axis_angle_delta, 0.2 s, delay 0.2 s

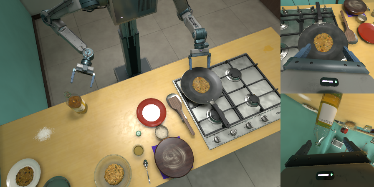R 338 -468 182, 86 -49 -15, 40 82 -42, 110. L 514 297 162, 72 -19 -67, -26 -97 0, 110. Camera 974 -273 1167, -39 12 -91, 37 93 -4

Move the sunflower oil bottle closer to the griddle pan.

right position: -1.5 -2.4 -3.4; rotation: 0.94 -0.34 -0.10 19.5
left position: 0.0 0.0 0.0
